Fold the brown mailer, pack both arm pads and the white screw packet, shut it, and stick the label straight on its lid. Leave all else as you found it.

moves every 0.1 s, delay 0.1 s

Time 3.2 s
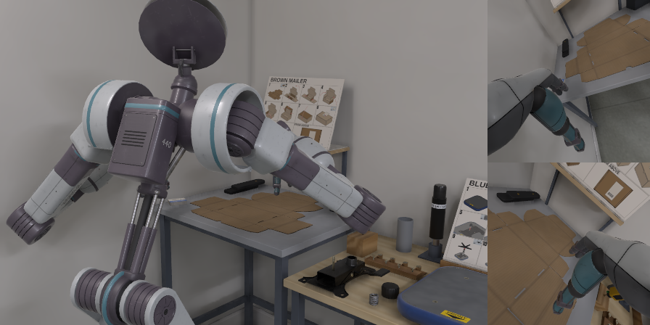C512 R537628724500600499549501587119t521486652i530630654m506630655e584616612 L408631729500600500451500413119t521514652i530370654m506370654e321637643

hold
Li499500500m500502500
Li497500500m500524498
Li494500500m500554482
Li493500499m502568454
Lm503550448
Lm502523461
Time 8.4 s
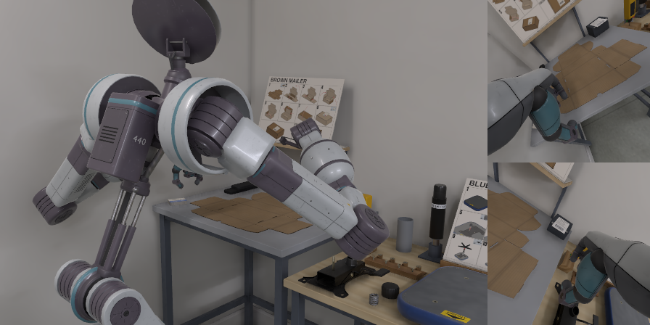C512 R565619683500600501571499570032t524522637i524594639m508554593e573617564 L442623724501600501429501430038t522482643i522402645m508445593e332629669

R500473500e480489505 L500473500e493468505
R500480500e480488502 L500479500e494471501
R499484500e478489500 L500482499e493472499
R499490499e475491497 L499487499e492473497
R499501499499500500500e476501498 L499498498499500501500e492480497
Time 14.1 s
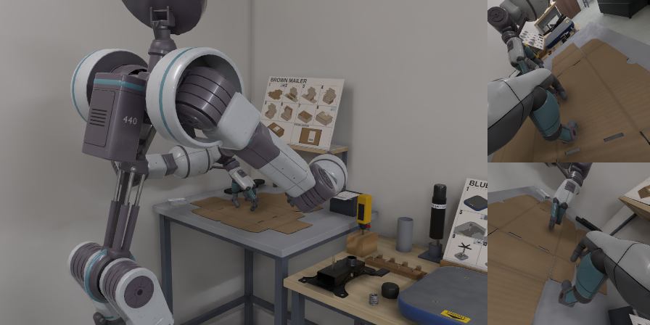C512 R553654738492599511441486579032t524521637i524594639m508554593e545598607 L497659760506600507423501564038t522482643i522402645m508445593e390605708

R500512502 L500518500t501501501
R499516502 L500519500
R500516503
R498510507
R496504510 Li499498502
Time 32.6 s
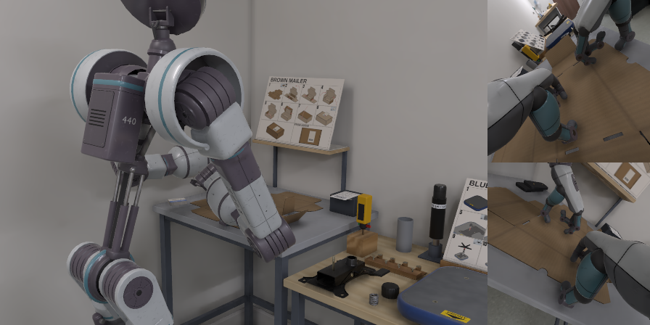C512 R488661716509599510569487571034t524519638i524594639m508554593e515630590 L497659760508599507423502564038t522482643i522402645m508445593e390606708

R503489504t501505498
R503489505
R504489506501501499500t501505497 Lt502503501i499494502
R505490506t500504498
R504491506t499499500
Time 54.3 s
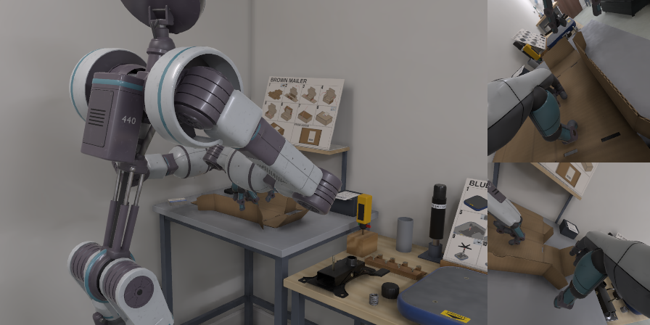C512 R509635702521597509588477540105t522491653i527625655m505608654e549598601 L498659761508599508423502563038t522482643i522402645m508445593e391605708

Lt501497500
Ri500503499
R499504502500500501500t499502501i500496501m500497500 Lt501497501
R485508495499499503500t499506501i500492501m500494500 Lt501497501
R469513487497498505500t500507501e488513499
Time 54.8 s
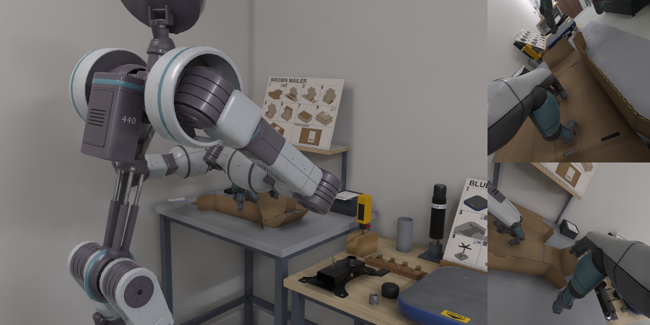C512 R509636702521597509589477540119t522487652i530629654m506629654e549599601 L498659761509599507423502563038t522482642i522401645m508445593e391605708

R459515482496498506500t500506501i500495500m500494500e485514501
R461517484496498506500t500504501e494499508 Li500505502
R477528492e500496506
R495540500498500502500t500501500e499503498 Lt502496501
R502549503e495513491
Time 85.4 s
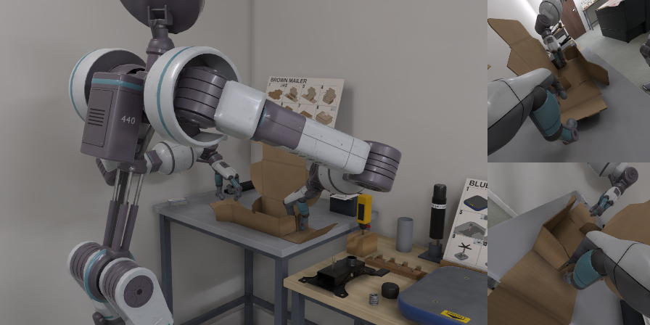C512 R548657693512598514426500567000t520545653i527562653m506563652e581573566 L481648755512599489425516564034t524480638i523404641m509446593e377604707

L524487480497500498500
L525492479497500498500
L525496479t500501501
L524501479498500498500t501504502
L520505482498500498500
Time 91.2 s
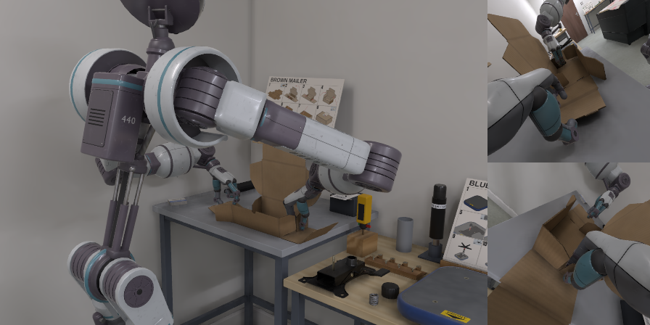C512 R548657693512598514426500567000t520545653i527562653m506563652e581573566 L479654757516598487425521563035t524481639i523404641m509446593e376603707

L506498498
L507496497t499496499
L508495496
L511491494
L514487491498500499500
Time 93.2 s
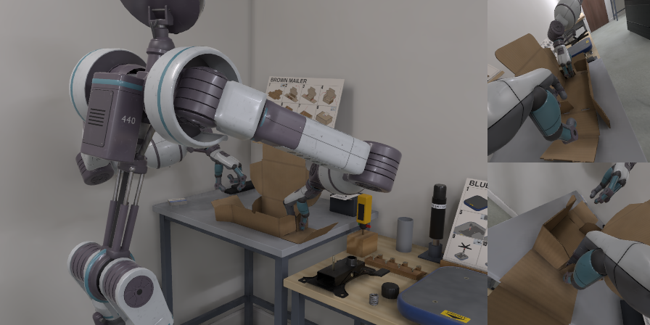C512 R548657693512598514426500567000t520545653i527562653m506563652e581573566 L482633734513599492409515540034t523479639i523404641m509446593e359602702

L487496481500470506500
L488496481500470506500
L488496481501470506500
L489497481501471506500
L490497482501473505500
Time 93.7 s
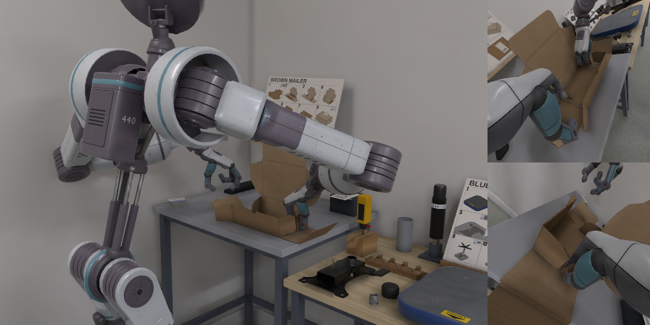C512 R548657693512598514426500567000t520545653i527562653m506563652e581573566 L475629723504600499401504486034t523479639i523404641m509446593e341598695

L494499490501482504500
hold
hold
hold
L502503502
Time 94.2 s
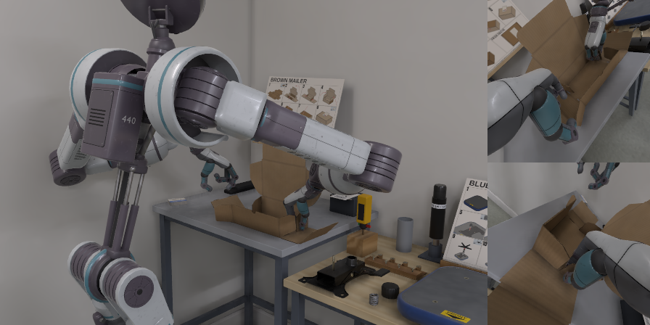C512 R548657694512598514426500567000t520545653i527562653m506563652e581573566 L472628718500600500406500466034t523479639i523404641m509446593e338600691

hold
Lt501503503i500496504m500500504
Lt502513510i501485511m499496524
Lt500523513i503474512m497470550
Lt494528509i506474508m497441554
Lt497522503i506485503m498430536
Lt501511500
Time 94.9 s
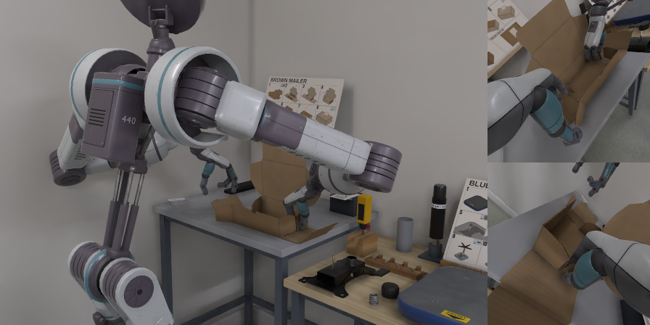C512 R548657694512598514426500567000t520545653i527562653m506563653e581573566 L472628718500600500406500466081t523501652i526378654m506421642e338600691

Lt502505499i502498499m500475501
hold
hold
Lt499501500
Li500499500
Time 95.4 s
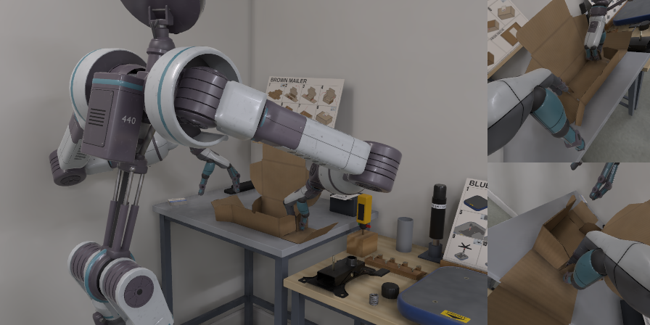C512 R548657694512598514426500567000t520545653i527562653m506563653e581573566 L472628718500600500406500466119t522513652i530371653m505370654e338600691

hold
hold
L496508491501487499500t500497501i500508502m500503500e496517479
L490513479502473498500t500495501i500509501m500505500e494533457
L487516472503467497500i500508501e497542444
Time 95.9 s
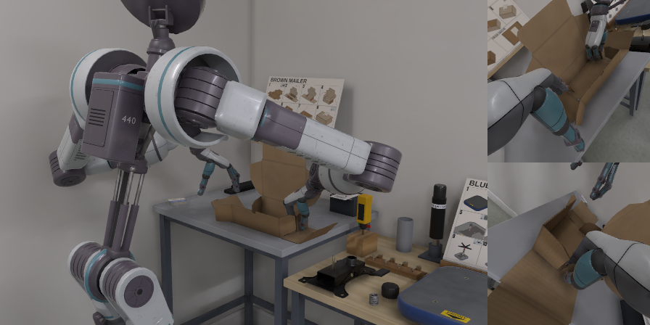C512 R548657694512598514426500567000t520545653i527562653m506563652e581573566 L471629717501600501408501460119t521514652i530371654m505370654e338602688

L488513474504466497500t500496501i500503500m500505500
L488515474503466497500t500495500i500501500m500505500
L489517476503468498500t500496501i500502500m500501500
L493528485502480499500t500490502i500507501m500502500
L499540495501492501500t500499500i500499500m500502500
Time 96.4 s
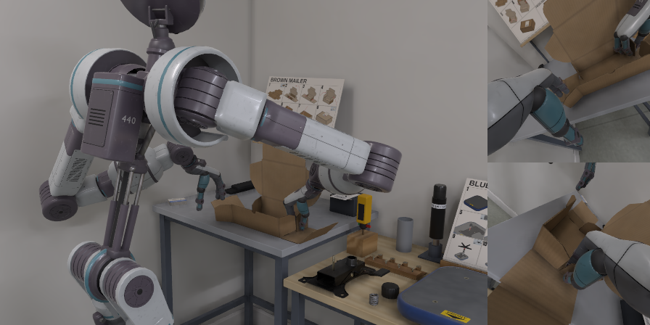C512 R548657694512598514426500567000t520545653i527562653m506563653e581573566 L464636703506600507447509416106t522506653i530380655m505378654e340624657

L502547502t500495500i500502500e493503482
L502545505t500504499i500496499e492499489
L502529513500504500500t500502499e490494503
L502510523500508500500e489487520
L501502530500513500500i500499500e484477534
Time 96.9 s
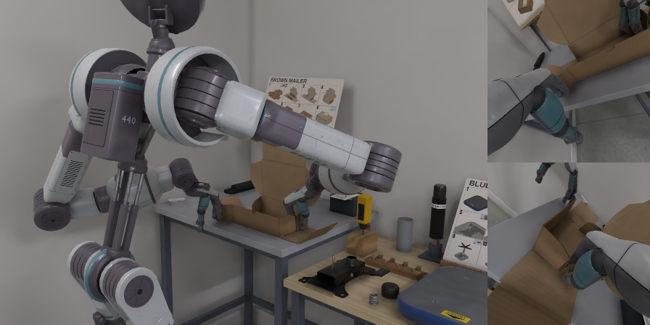C512 R548657694512598514426500567000t520545653i527562653m506563653e581574566 L463655703505599509451510413103t522503654i530381654m505380654e337625648

L502500531500517499500
L504501530499519499500m501500500
L508500528499519500500
L515499525499514500500
L520499520499509499500t500498500i500503500m500502500
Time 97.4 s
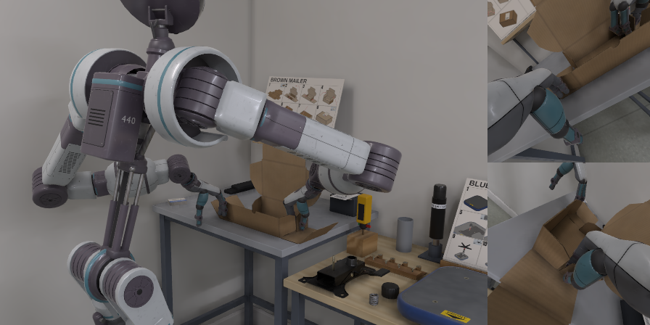C512 R548657694512598514426500567000t520545653i527562653m506563653e581573566 L465655717507599507428510431104t522504653i530380654m506380654e330611669

L518500513500505499500t500496501m500501500
L513501507t500491501i500505501m500503500
L510501505t500482501i500510501m500506500
L510501505499501500500t500481501i500510501m500507500
L511501504t501475499i500515500m500510500
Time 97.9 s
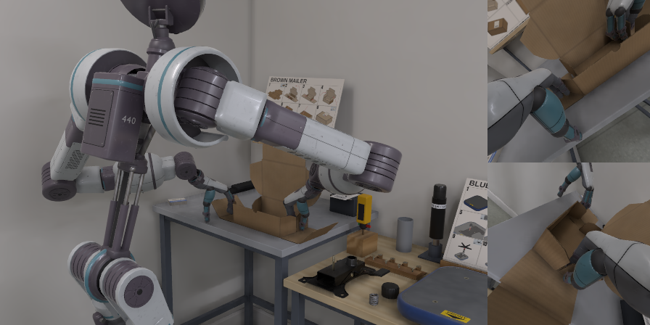C512 R548657694512598514426500567000t520545653i527562653m506563653e581573566 L472654723508599507422511438090t522495654i530387655m506383654e335610676

L511501504t501481498i500513499m500510499
L511501503499500501500t500492498i500508499m500508499
L511500503499501502500t499515500i501494499m499503500
L511499503499501502500t499520501i501487500m499498501
L511499503498501502500t499509501i501495500m500505501
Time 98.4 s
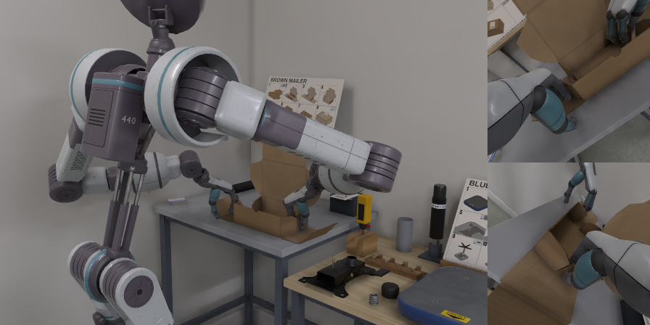C512 R548657694512598514426500567000t520545653i527562653m506563653e581573566 L476653724507600505422509439055t522475653i529402655m506396654e340612679

L510500502t500503499i500497499m500502500
L510500502499500502500t500498499i500499499m500501500
L510500502499500502500i500502500m500500499
L510500502499501502500t500498500m500502500
L510500501498501502500t500500501i500501500m500500501
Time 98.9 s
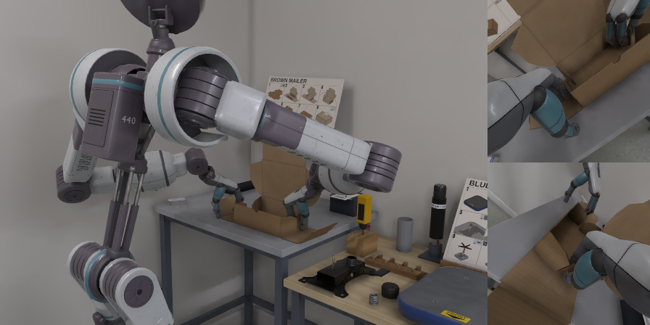C512 R548657694512598514426500567000t520545653i527562653m506563653e581573566 L480652724505600504421506439070t522486653i530395654m506397654e346613682

L510500500t500493500i500503500m500502500
L510499501499501501500t501484498i500510499m500505499
L510500500499501502500t501480497i500512499m500507498
L509500500t501475495i500517498m500510498
L509501500498500502500t501480496i500514498m500510499
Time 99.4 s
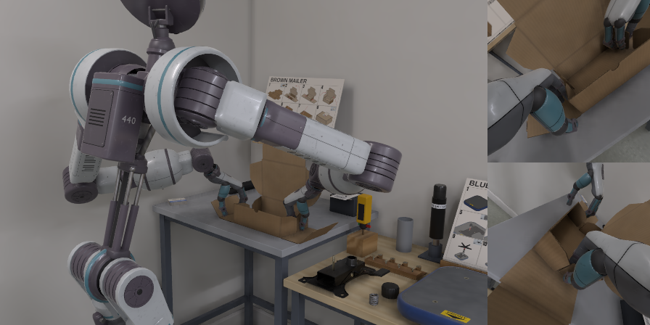C512 R548657694512598514426500567000t520545653i527562653m506563653e581573566 L485650723502600502420503440047t522472652i529406654m506402653e351614684

L509501500t501488498m500509500
L509501500499501501500t500497501i500505500m500507501
L508501498t498520505i501492503m500500502
L508501498t499517505i501493503
L509501496t501512503i500495502m500498501
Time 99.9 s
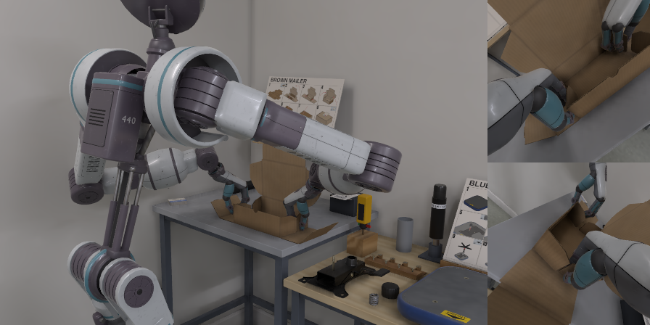C512 R548657694512598514426500567000t520545653i527562653m506563653e581573566 L488650722500600500420500440021t521458650i529419653m506414654e356616686

L509501494500501501500t503496500i500502500m500501500
L509501492t504487498i500506499m500503499
L509501492499501500500t506484497i500507498m500504499
L508502495
Lt509490499i500503499m500501500
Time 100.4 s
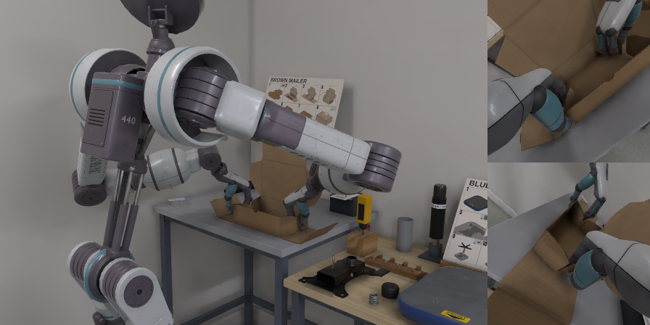C512 R548657693512598514426500567000t520545653i527561653m506563652e581573566 L490649719500600500419500442031t513468652i530417654m506414654e358617686

Lm500501500
Lt509491499
Lt509492499i500500501
Lt509494500i500499501m500499501e505511489
Lt509495500i500498501e511521477
Lt509495500i500498500m500498500e514526470
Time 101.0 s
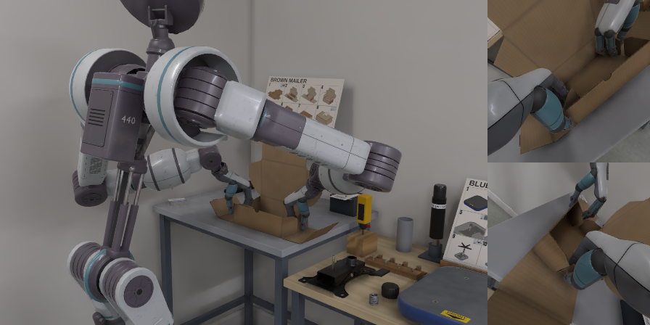C512 R548657693512598514426500567000t520545653i527561653m506563652e581573566 L491649719500600500418500442030t512468652i530419654m506416654e359618684

Lt509496500i500497500m500499500e517526469
Le518525469
Lt509496500e520524468
Lt509495500e521523467
L504503499t509493500i500501500e523521467
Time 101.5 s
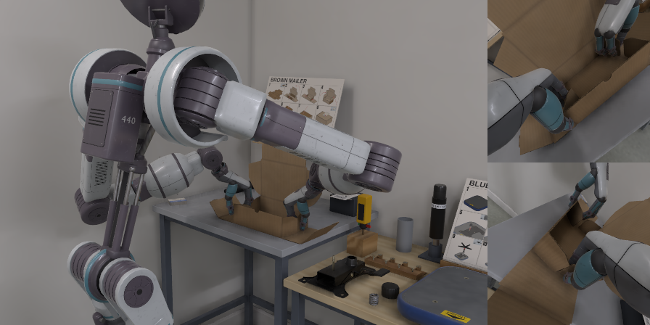C512 R548657693512598514426500567000t520545653i527561653m506563652e581573566 L491649719500600499418500442034t512470653i529416654m506414654e367630670

Lt509491500i500502500m500501500e524520467
Le526518467
Le527517468
Lt509493500i500501500e528515468
Lt509494500m500499500e530514468
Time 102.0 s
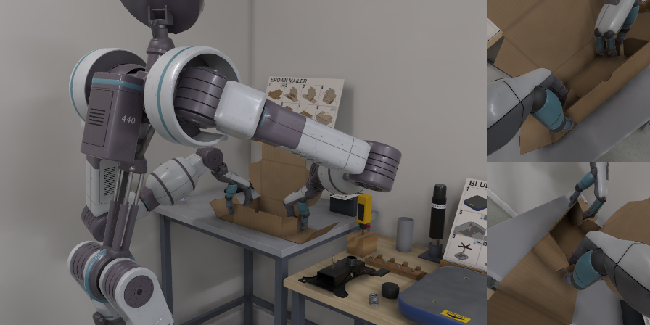C512 R548657693512598514426500567000t520545653i527561653m506563652e581573566 L491649719500600500418500442033t512469653i529417654m506415654e379640654

Lt509495500i500499500e528511472
Lt509496500
hold
hold
L506503496500500500500
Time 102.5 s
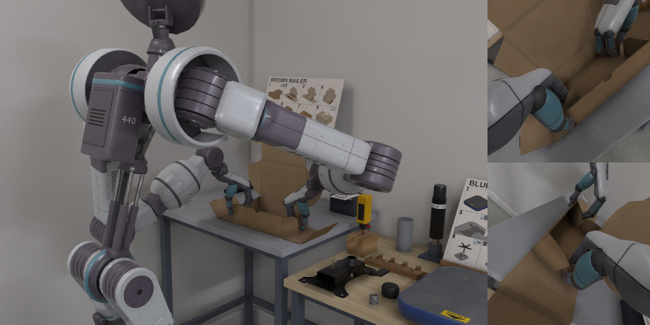C512 R548657693512598514426500567000t520545653i527561653m506563652e581573566 L491649719500600500418500442035t512470653i529416654m506414654e388644644

L507503493t509490499i500502500m500501500
L507503491t510480496i500509498m500504499
L507503491499501500500t512468492i500516496m500508498e495499500
L507503493t513464489i500517494m500509497e494499503
L507500497t515470492i500510497m500505498
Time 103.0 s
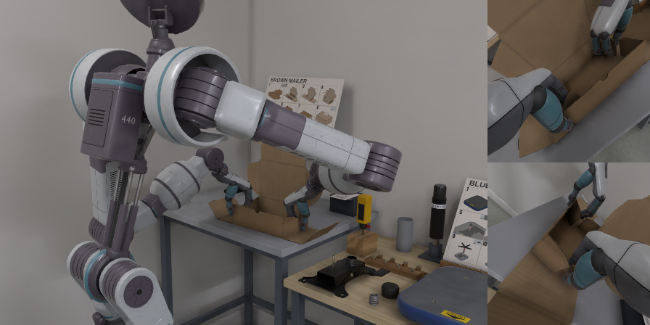C512 R548657693513598514426500567000t519544653i527561653m506563652e581573566 L491649716500600500418500443027t509468652i529423653m506418653e387644643

L508488498t515477495i500504499m500503499
L509473499t515487499i500496502m500499501
L509466500t514491500i500495502m500498502
L505468503500501499500t512500501i500494502
L497482516499512495500t509504501i500495502
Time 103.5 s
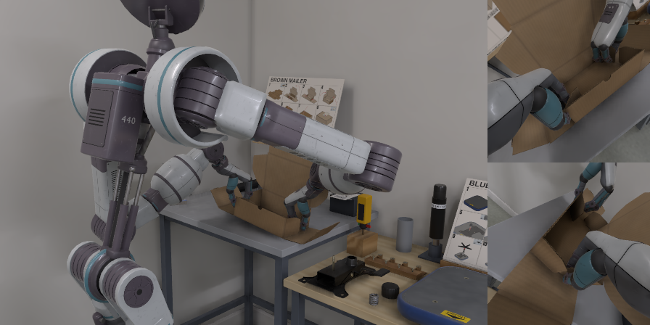C512 R548656693512598514426500567000t520543654i527559652m506561652e581573566 L492639715500600500417500444008t513454650i529428652m506422652e389643648

L488496530498523490500t505506502i500495502m500499501e474490524
L482504540498529487500t501509502i501494502m500498501e468487527
L481505543498530485500t500508502m500497501e472485529
R499525498499499501500 L482505543498530485500e479483533
L483505542498529486500m500499500e489482536
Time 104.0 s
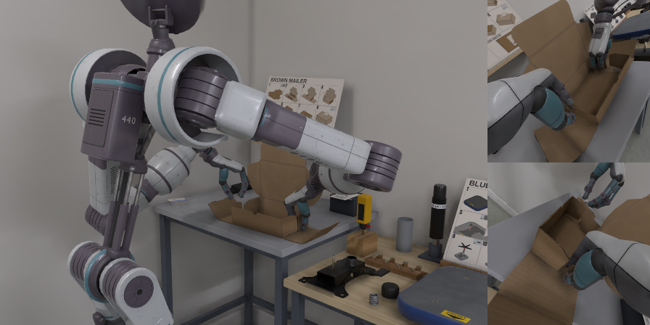C512 R549657693513598513426501567000t519544653i527560653m506563653e581573566 L487635728516599495403515479022t522462653i530420655m506420654e379637661

L483506542498529486500e500481539
L483506543498530486500e509479542
L484506543498530486500e517475546
L485505542498530486500e524471549
L486506541498530487500e523463554
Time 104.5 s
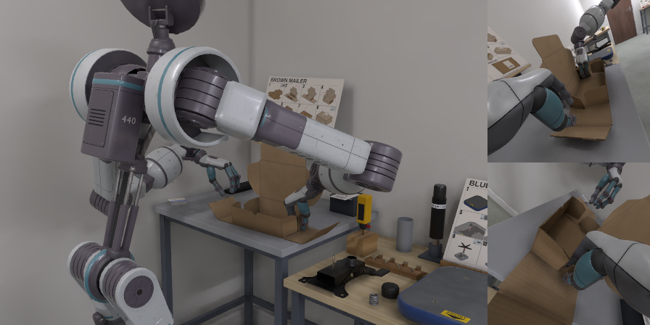C512 R549657693513598513426501567000t519544653i527560653m506563653e581573566 L478636747534592479413540530025t522465653i530419655m506419654e380626682

L487506538499528489500e518454558
L491504527499518493500e509465541
L496502513e503484517
hold
hold
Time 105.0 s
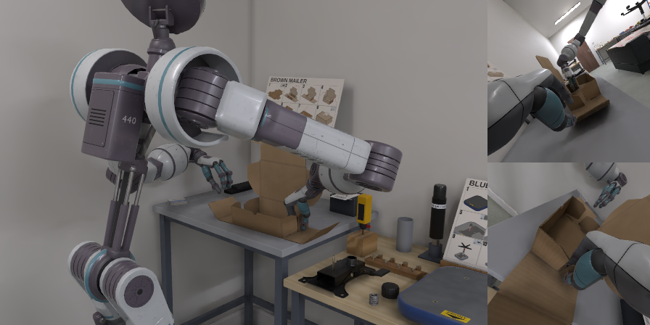C512 R548657693513598513426501567000t519544653i527560653m506563652e581573566 L472637761539584463439554558025t522465653i530419655m506419654e388610703

hold
L501504503
L501504504
L501504504
hold
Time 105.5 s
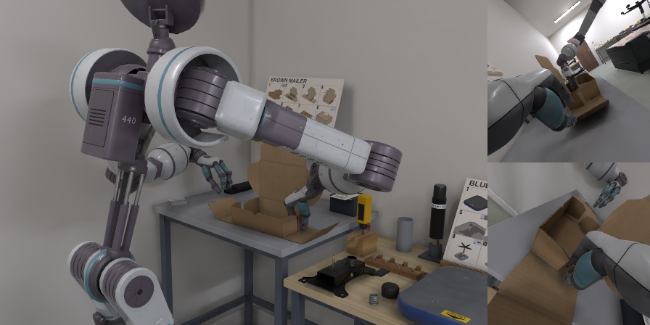C512 R549657693513598513426501567000t519544653i527560653m506563653e581573566 L472637761539585463438553558025t522465653i530419655m506419654e387610703

hold
L496506491500497500500e476505492
L493511480500494500500e461511482
L499522478
L510529485
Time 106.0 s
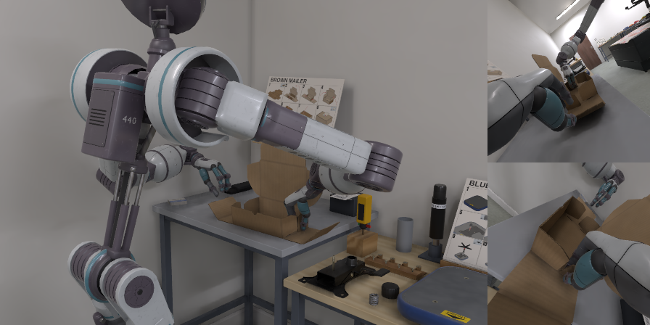C512 R548657693513598513426501567000t519544653i527560653m506563653e581573566 L470639756540585466435553555025t522465653i530419655m506419654e379612700

L518535488499499500500
L517534489
L510523494
hold
hold
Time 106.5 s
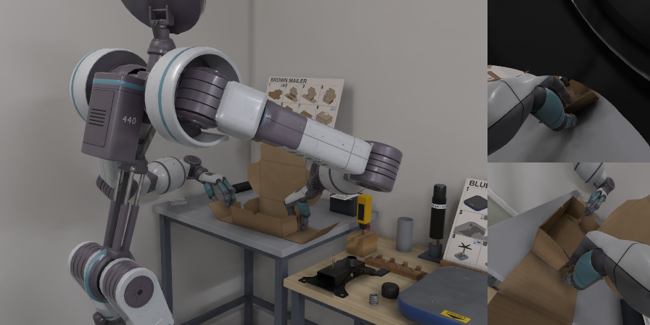C512 R549657693513598513426501567000t519544653i527560653m506563653e581573566 L476652750541585466435553554025t522465653i530419655m506419654e381618694

Lt500498500i500503500m500501500
Lt500494500i500506500m500505500
hold
Lt500495500i500506500m500505500
Lt500495500i500506500m500505500
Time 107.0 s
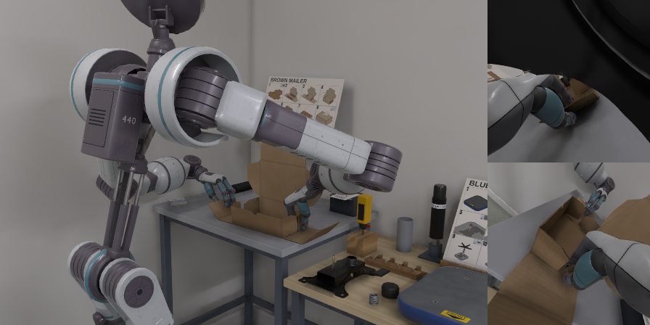C512 R549657693513598513426501567000t519544653i527560653m506563653e581573566 L476652750541585466435553554016t522460653i530425655m506423654e381618694

Lt500496500i500506500m500505500
Lt500495500i500506500m500505500
Lt500495500i500506500m500505500
Lt500495500i500505500m500505500
Lt499500500i500502499m500505500
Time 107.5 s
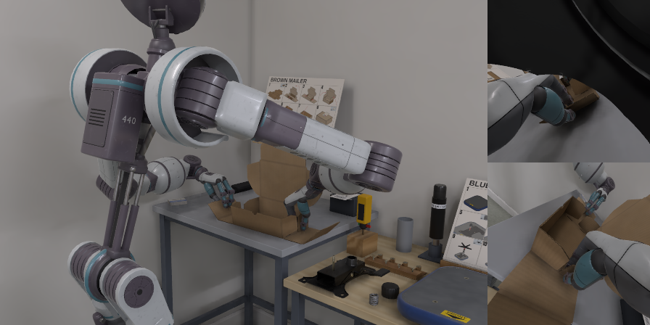C512 R549657693513598513426501567000t519544653i527560653m506563653e581573566 L476652750541585466435553554003t522454654i530432656m506430655e381618694

Lt500498499i499504499m500501500
Lt500491497i499508497m500501499
Lt501483495i499512496m500503498
Lt502479493i499515494m500505497
hold
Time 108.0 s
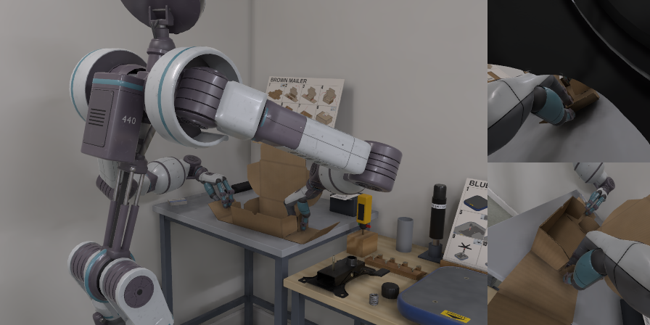C512 R549657693513598513426501567000t519544653i527560653m506563653e581573566 L476652750541585466435553554000t522453653i530434655m506432654e381618694

Li499516494m501506497
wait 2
L506490498501500502500
L511476494503500504500
L515469491504500504500
L517471489503500504500
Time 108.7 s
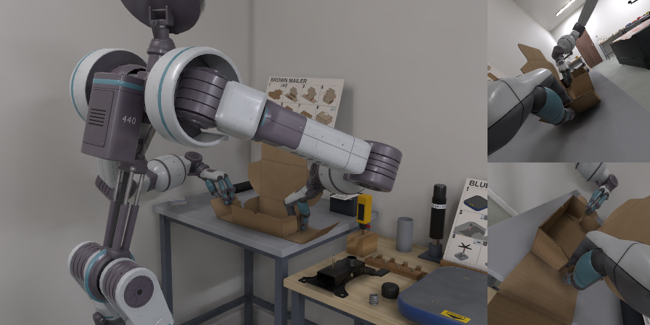C512 R548657693513598513426501567000t520544653i527560653m506562652e581573566 L477647748539586468434551555000t521452653i529434655m506433654e380618694

L520475486503500505500
L523477484505501506500
L527481480508501509500
L532484476510501512500i500513495m500502499
L535488473510500514500
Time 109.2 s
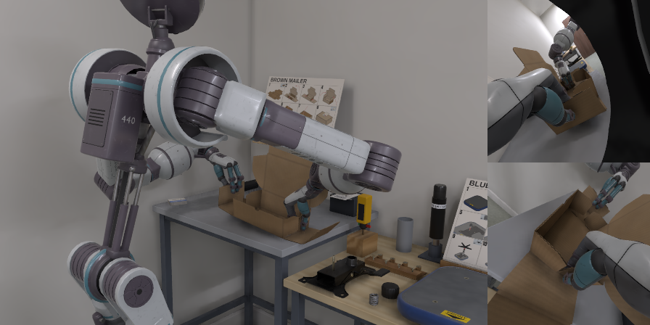C512 R548656694512598513426500567000t520543653i527559652m506561652e581573566 L485633741527594478428535560002t521458654i529436655m506435653e379615696

L537492472510500513500t504471491i500512496m500498501
L537498472509501512500t503468490i499514494m500501499
L535503473508501510500t503473494i499512496m500502499
L523504484504501506500t500498500i500503499m500501499
L510505495t500509501i501500500
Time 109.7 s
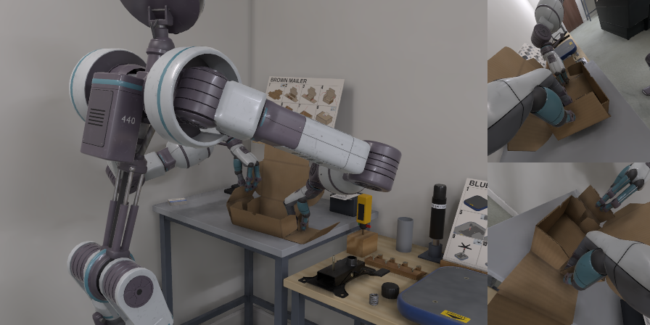C512 R548657693513598513426501567000t518543653i527560652m506562652e581573566 L500628728501600500423501564004t520459654i529435655m506434653e388611703

Li500500499m500500499
Lt500507501
Lt500503500i500498500m500499500
Lt500504500i500496501m500497501
Lt501502499i500492500m500492501
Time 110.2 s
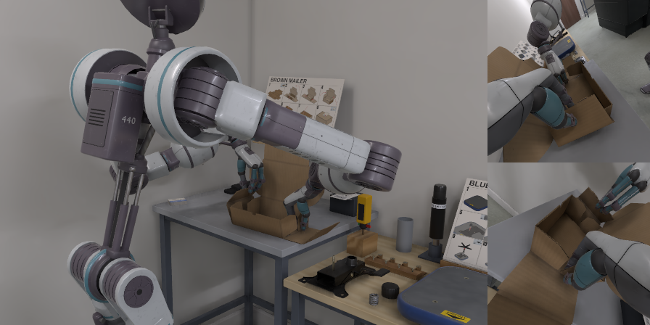C512 R548657693513598513426501567000t518543653i527559652m506562652e581573566 L502629726500600500423500564015t520470656i530434655m506434653e390611703

Lt501499498i500488500m500488501
Lt501498497i500486500m500487501
Lt501500497i500488500m500487501
Lt501504497i500490500m500488501
Lt501504498m500493500
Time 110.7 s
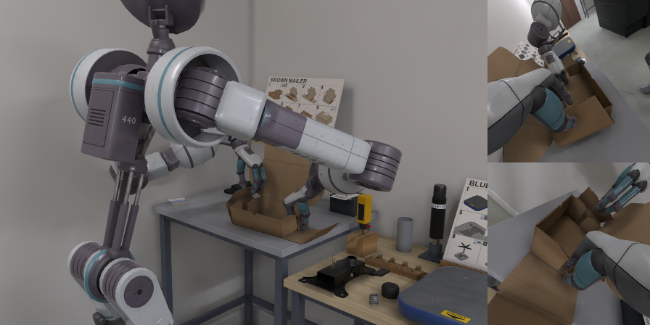C512 R548657693513598513426501567000t518543653i527559652m506562652e581573566 L502629726500600500423501564032t521471653i530418655m506419654e390611702

hold
L500503504
L491504512498500498500t501500500
L480506522495500495500t501499501
L473508528493500493500
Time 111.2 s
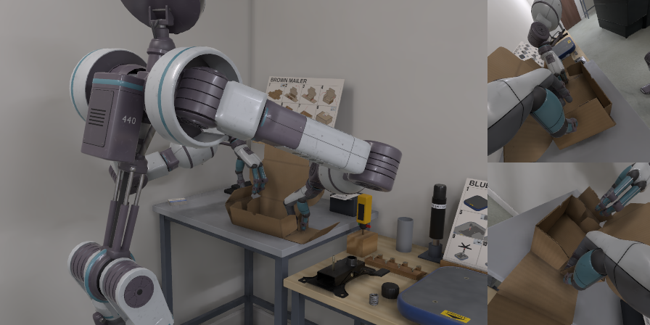C512 R548657693513598513426501567000t518543653i527560652m506562652e581573566 L500629728502600499423502564043t522475651i530412655m506412654e388611702

L473509527493500492500t500498501
L478501524494500493500t500498501
L482491520495500494500t499499501
L484481519495500495500
L484478518495500496500t499499500
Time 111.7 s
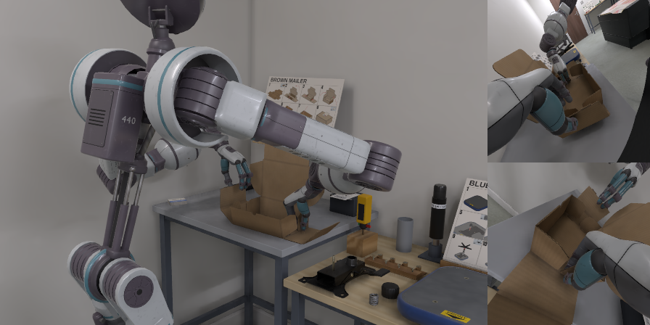C512 R548657693513598513426501567000t518543653i527559652m506562652e581573566 L488628739515598488425519563041t522474653i530412655m506412654e379610701

L484475519494500495500
L485478518494500495500t500499500
L491488513496500497500
L498498506
hold
